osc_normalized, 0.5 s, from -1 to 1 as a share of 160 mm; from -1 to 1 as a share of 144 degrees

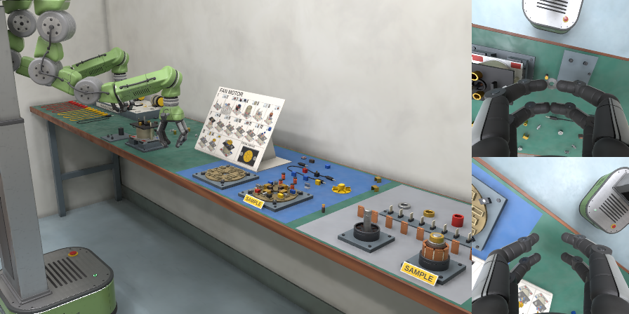R 395 -442 107, -1 0 -100, -61 79 0, 34, tips 19 -25 147, 18 25 147, -18 25 147, -18 -25 147. L 437 58 142, 0 0 -100, -17 98 0, 12, tips 18 15 130, 18 -13 131, -18 -7 128, -18 7 128. Base. Camera -586 -2053 641, 60 74 -30, 78 -63 -2

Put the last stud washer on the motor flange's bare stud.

[-0.002, 0.002, 0.002, 0.000, 0.000, 0.000, 0.46, 0.000, 0.000, 0.000, 0.000, 0.000, 0.000, 0.000, 0.000, 0.000, 0.000, 0.000, 0.000, 0.083, -0.529, 0.153, 0.001, 0.001, -0.292, 1.00, 0.000, 0.001, 0.007, 0.000, 0.004, -0.006, 0.000, 0.000, 0.000, 0.000, 0.000, 0.000, 0.000, 0.000, 0.000]
